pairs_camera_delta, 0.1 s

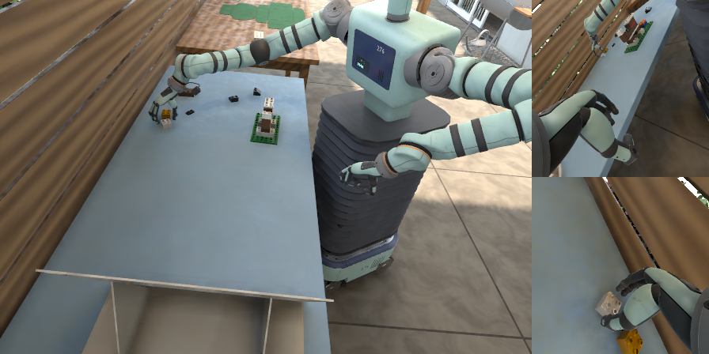R -355 -206 1243, -9 76 65, -88 25 -41, 46, tips 13 10 105, 18 68 106, 4 68 105. L 241 35 943, -9 76 64, 88 36 -31, 26, tips 14 -13 91, 13 -66 91, 5 -36 62. Base. Camera 1448, 9 -76 -65

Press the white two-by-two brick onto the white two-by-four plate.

R: position x=-1 y=+7 z=+5 rotation rx=+0.0 ry=+0.0 rz=+0.1 grip=-3 thumb thumb_x=+0 thumb_y=+3 thumb_z=+0 index index_x=+0 index_y=-3 index_z=+0 middle middle_x=+0 middle_y=-2 middle_z=+0 | L: position x=+0 y=+0 z=+0 grip=+1 thumb thumb_x=+0 thumb_y=+0 thumb_z=+0 index index_x=+0 index_y=+0 index_z=+0 middle middle_x=+0 middle_y=+0 middle_z=-1 | base forward=+0 left=+0 turn_left=+0.0
